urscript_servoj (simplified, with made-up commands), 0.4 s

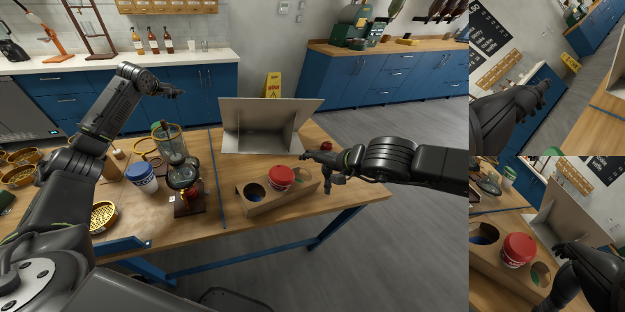R joints 118 52 -121 124 -112 42 -129, 492 -124 954, 5 4 -100, 84 53 7, 81, tips 12 -24 96, 18 104 94, 3 103 97, -10 103 94, -24 99 77. L joints 63 54 -33 79 50 -69 18, 655 438 1034, 25 4 -97, -96 -15 -25, 0, tips 54 -80 67, 19 -68 89, 4 -71 93, -11 -66 89, -26 -58 77. Torso joints 656. Base. Head 16 44. Camera 133 23 1330, 69 20 -70, 28 -96 0
right: servoj([2.0583, 0.9134, -2.1137, 2.1560, -1.9534, 0.7399, -2.2550])
right: rq_move(0)
right: set_thumb([0.012, -0.024, 0.096])
right: set_index([0.018, 0.104, 0.094])
right: set_middle([0.003, 0.103, 0.097])
right: set_ring([-0.010, 0.103, 0.094])
right: set_little([-0.024, 0.099, 0.077])
left: servoj([1.1043, 0.9493, -0.5829, 1.3771, 0.8666, -1.2107, 0.3147])
left: rq_move(255)
left: set_thumb([0.054, -0.080, 0.067])
left: set_index([0.019, -0.068, 0.089])
left: set_middle([0.004, -0.071, 0.093])
left: set_ring([-0.011, -0.066, 0.089])
left: set_little([-0.026, -0.058, 0.077])
set_torso([0.656])
set_base([0.000, 0.000, 0.0000])
set_head([0.2796, 0.7668])

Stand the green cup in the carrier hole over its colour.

right: servoj([2.0550, 1.3258, -2.1941, 2.2294, -2.0353, 0.6945, -2.4410])
right: set_index([0.018, 0.103, 0.095])
right: set_little([-0.024, 0.100, 0.076])
left: servoj([1.1284, 0.8932, -0.6295, 1.1450, 0.6992, -1.2973, 0.4965])
left: set_ring([-0.011, -0.066, 0.090])
set_base([0.000, 0.000, 0.0002])
